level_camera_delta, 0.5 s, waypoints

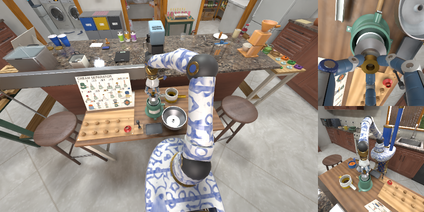R -42 583 539, 0 100 -1, -11 -1 -99, 26, tips 0 -21 146, 17 11 145, -19 10 145. Base. Head -6 54. Camera 800, 0 81 59, 100 0 0

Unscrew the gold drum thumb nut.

R500496499500420501485t500513494i487489492m518491491 B500500500
